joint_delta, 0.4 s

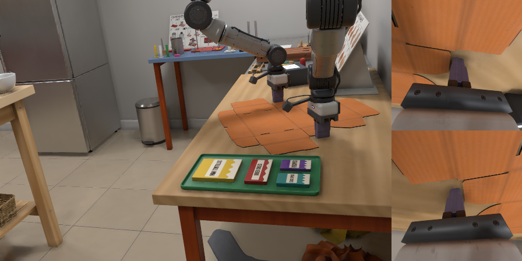R joints -29 32 -47 97 -3 -54 70, 36 -209 12, 0 0 -100, 24 97 0, 0. L joints -31 8 -18 94 -3 -62 7, 129 175 12, 0 0 -100, 24 97 0, 0. Torso joints 640. Base. Camera -660 -1096 469, 30 89 -35, 92 -36 -12

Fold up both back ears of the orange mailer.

R500494499502495493501500 L498493496501491500505501 T499 B500500500
